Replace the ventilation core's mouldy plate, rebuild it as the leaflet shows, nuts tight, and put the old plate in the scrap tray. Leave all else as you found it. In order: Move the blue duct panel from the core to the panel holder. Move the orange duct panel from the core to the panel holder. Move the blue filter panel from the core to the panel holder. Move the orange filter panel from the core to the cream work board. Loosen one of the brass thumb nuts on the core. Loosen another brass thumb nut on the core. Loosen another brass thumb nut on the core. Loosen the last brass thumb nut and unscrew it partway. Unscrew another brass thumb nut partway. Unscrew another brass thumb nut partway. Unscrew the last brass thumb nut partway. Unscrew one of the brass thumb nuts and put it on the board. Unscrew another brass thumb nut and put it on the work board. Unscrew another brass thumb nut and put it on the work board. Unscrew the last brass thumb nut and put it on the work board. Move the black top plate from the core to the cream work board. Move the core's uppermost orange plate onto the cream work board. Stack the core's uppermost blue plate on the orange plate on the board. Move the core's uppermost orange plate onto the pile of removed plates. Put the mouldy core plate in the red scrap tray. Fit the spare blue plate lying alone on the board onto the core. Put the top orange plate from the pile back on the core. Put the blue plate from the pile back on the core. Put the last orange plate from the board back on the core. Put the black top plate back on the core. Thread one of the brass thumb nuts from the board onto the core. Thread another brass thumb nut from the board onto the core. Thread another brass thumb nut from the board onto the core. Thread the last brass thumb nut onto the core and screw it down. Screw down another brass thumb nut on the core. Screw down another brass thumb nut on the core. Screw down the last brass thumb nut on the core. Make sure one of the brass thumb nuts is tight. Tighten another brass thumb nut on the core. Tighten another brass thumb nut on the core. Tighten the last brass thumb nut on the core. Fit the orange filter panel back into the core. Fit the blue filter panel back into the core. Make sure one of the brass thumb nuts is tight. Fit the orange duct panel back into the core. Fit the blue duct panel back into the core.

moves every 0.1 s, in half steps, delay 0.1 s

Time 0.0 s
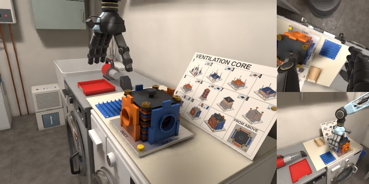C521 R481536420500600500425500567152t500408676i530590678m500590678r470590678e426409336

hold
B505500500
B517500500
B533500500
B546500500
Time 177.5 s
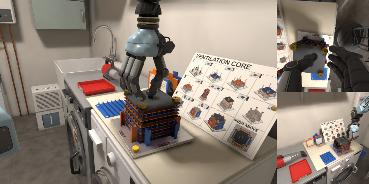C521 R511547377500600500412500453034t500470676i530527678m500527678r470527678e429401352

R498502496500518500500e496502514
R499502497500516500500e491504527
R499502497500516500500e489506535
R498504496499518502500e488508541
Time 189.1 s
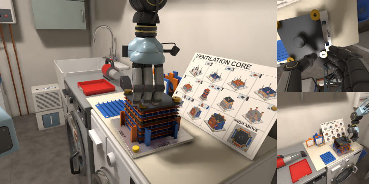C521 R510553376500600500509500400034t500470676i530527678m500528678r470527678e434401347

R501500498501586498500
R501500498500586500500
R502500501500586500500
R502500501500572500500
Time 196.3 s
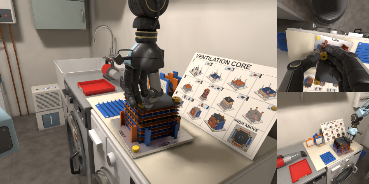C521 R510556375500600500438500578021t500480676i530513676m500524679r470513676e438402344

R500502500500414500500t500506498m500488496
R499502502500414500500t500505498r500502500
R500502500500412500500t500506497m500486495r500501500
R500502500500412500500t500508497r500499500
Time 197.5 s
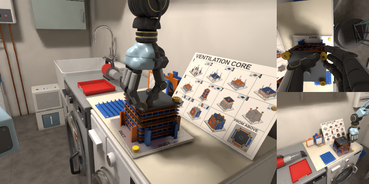C521 R511556376500600500408500462021t500479675i530513676m500523679r470513676e441402337

R498504499500484500500e519506463
R499502497500484500500e520506461
R501502498500484500500e522508462
R498502499500484500500e522508462
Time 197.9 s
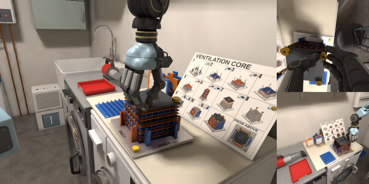C521 R511556376500600500413500450021t500479675i530513676m500523679r470513676e445403330

R499502497500490500500
hold
hold
R501494498t500506498m500491497e501502491
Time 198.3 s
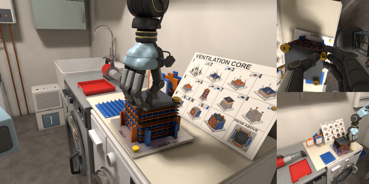C521 R511556376500600500418500443021t500479675i530513676m500523679r470513676e447404325

R501484498t500501500m500498500e494500487
R499468497t500499500m500501500e482496483
R499458502500504500500i500501500r500501500e478494478
R501466503499524502500t500495500i500506501m500504500r500507501e483494486
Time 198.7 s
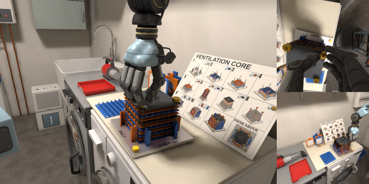C521 R511553375500600500417500444019t500480675i530513676m500522679r470513676e446403322

R502478504501550503500t500492500i500511501m500506499r500512501e486494504
R506486510502570501500t500492500i500512501r500512501e490494517
R504488516500580500500i500509501m500503499r500509501e491496523
R506490517500584500500m500499500
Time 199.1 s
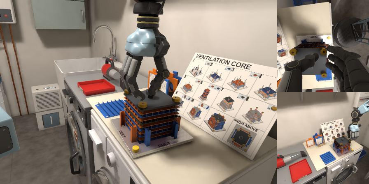C521 R511547377500600500404500473031t500473675i530522677m500528678r470523677e442402322

R508492518500586500500m500499500
R508492518500586500500
R508492518500584500500
R506494517500582500500
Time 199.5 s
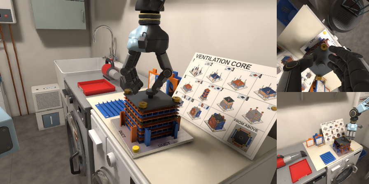C521 R513545381500600500407500536034t500471676i530527678m500528678r470527678e441402327

R508494518500582500500
R508496518500584500500
R508498518500584500500
R508498518500582500500
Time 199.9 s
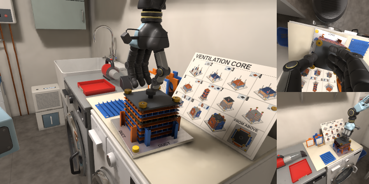C521 R514544384500600500445500583034t500470676i530527678m500528678r470527678e441402332

R508498518500582500500
R508498518500582500500
R507498520500582500500
R507498520500584500500
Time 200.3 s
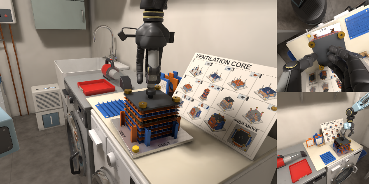C521 R516543388500600500503500600034t500470676i530527678m500528678r470527678e442402336

R508500518500584500500
R508500518500582500500
R508500518500582500500
R507498520500582500500e506504513
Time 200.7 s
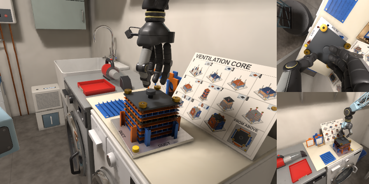C521 R517543393500600500561501579034t500470676i530527678m500528678r470527678e442403341

R507498520500582500500
R508500518501584498500
R509500521501584498500
R509500521500582500500
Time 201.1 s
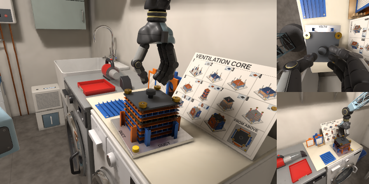C521 R519543397500600500596500529034t500470676i530527678m500528678r470527678e443404344

R508500518500582500500
R508502518500582500500
R507500520500582500500
R508500518500584500500
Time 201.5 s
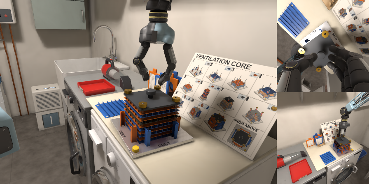C521 R521543401500600500595500468034t500470676i530527678m500528678r470527678e444405349

R508502518500586500500
R507502520501586498500
R509502521500586500500
R509500521500586500500
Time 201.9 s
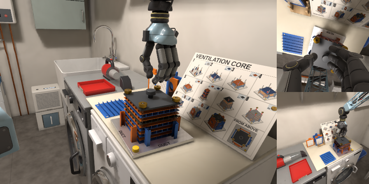C521 R522543405500600500557500418034t500470676i530527678m500528678r470527678e444406355

R510502519500586500500e501506522
R508502518500586500500e501506522
R508504518500586500500e500506528
R507506520500586500500e498508531
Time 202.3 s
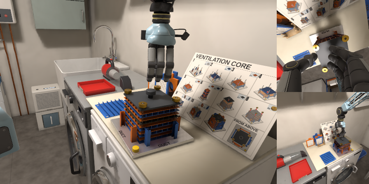C521 R524544410499600500496500400034t500470676i530527678m500528678r470527678e444407360

R507508520498586499500e498510531
R508508518498586499500
R507508516500576500500
R503506511500552500500
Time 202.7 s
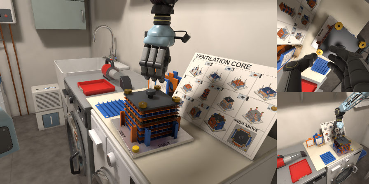C521 R526545414500600500436500423034t500470676i530527678m500528678r470527678e444409367

R501502505500530500500
R501502503500520500500e487506527
R502504504500520500500e476510546
R501504505500520500500e470512556
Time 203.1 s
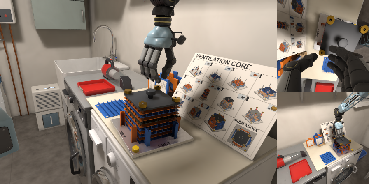C521 R526546415499600500417500445034t500470676i530527678m500528678r470527678e442411372

R501502505500520500500e470514556
R502502504500520500500e469518558
R501504503500520500500e469522561
R501506503498522499500e467526564
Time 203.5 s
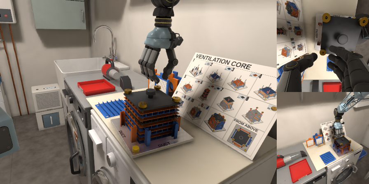C521 R527547416499600500409500458034t500470676i530527678m500528678r470527678e436414384

R501512503498528499500e465538581
R501518503500532500500e460554597
R501522503500522500500e467554585
R500526500e483546562
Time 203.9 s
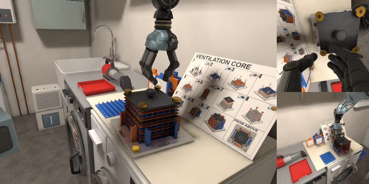C521 R527549417500600500403500477034t500470676i530527678m500528678r470527678e428422400

R501522498500502500500e493528535
hold
hold
hold
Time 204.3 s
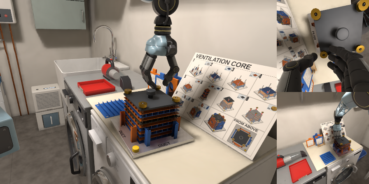C521 R527553417500600500402500482034t500470676i530527678m500528678r470527678e426428409

R499506497e498506508
R498512496t500503500i500497500m500496500r500496500e494514518
R499514497t500507500i500493500m500493500r500493500e495518520
R501512498i500495500m500494500r500499500e496516519
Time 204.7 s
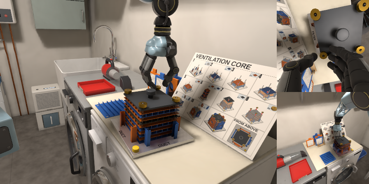C521 R527554417500600500402500481033t500471675i530527678m500527678r470527678e425430411

R501508498t500503500i500499500m500499500r500499500
R500504500498496499500t500505498i500499499m500497499r500498499
R500502500498478499500t500509496i500497498m500495498r500495498
R499500502500456500500i500496499m500494498r500495499e515476470
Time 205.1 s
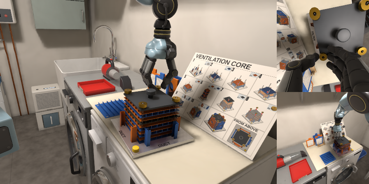C521 R527556416500600500402500480024t500477675i530522678m500524678r470523678e425432413

R500500500500432500500t500509497i500495499m500493498r500495499
R500500500500412500500
R497498501500404500500m500492498
R497498501502402501500r500498500
